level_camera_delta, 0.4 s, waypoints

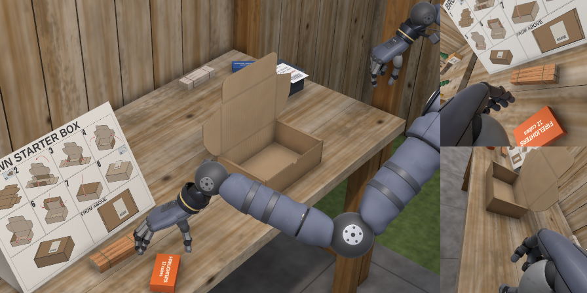R 490 1013 1767, 0 100 -2, -95 -1 -31, 22, tips 15 21 124, 15 73 125, 6 44 74, -10 40 66, -22 39 59. L -115 1088 1147, -1 99 -13, 100 0 -10, 87, tips 15 5 124, 21 -98 126, 4 -98 125, -13 -99 122, -27 -95 107. Base. Camera 1180, 0 58 82, 100 -1 0

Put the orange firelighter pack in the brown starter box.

R500500500500500500499t500500500i499499500m500500500r500500500l500500500 L499525499500500500490t500494500i500504500m500505500r500505500l500506502 B500500500
